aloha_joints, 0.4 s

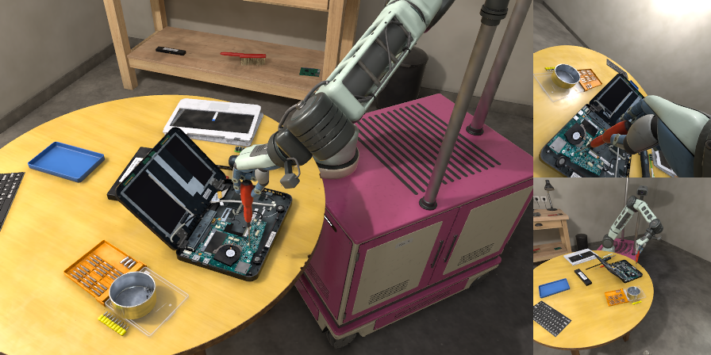R joints 79 -29 113 97 -17 71 89, 684 293 956, 1 -11 -99, 68 -73 9, 3, tips 14 33 104, 16 62 108, 5 34 54, -8 32 49, -18 32 45. Camera 917 862 1523, -32 -68 -66, -91 42 0
[1.379, -0.503, 1.975, 1.690, -0.294, 1.238, 1.550, 0.04, 0.014, 0.033, 0.104, 0.016, 0.062, 0.108, 0.005, 0.034, 0.054, -0.008, 0.032, 0.049, -0.018, 0.032, 0.045]

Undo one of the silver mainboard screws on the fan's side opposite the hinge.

[1.377, -0.504, 1.974, 1.695, -0.294, 1.232, 1.551, 0.00, 0.015, 0.045, 0.099, 0.016, 0.048, 0.105, 0.005, 0.034, 0.054, -0.008, 0.032, 0.050, -0.017, 0.032, 0.045]
